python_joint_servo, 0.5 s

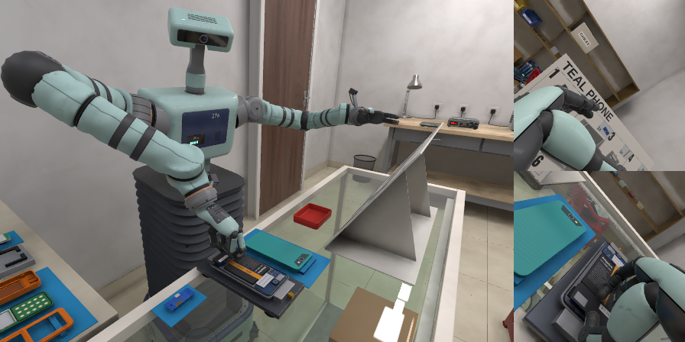R joints 117 78 -123 121 -141 45 -110, 516 -243 34, -1 0 -100, 99 14 0, 9, tips 14 24 91, 15 53 91, 5 38 54. L joints 23 76 0 112 90 -15 103, 566 298 278, 40 -90 17, -92 -37 16, 81, tips 13 10 103, 18 -89 104, 3 -89 105. Torso joints 196. Base. Camera 889 -544 393, -65 68 -34, 71 70 2
right.servo_j([2.038, 1.359, -2.153, 2.110, -2.452, 0.777, -1.922])
right.gripper.move(0.009)
right.move_thumb(0.014, 0.024, 0.091)
right.move_index(0.015, 0.053, 0.091)
right.move_middle(0.005, 0.038, 0.054)
left.servo_j([0.394, 1.329, 0.000, 1.955, 1.566, -0.261, 1.790])
left.gripper.move(0.081)
left.move_thumb(0.013, 0.010, 0.103)
left.move_index(0.018, -0.089, 0.104)
left.move_middle(0.003, -0.089, 0.105)
torso.move(0.196)
base.move(0.000, 0.000, 0.000)

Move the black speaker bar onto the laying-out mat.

right.servo_j([2.069, 1.370, -2.156, 2.116, -2.411, 0.786, -1.955])
right.gripper.move(0.000)
right.move_thumb(0.014, 0.027, 0.089)
right.move_index(0.016, 0.050, 0.090)
left.servo_j([0.395, 1.328, 0.000, 1.954, 1.567, -0.262, 1.789])
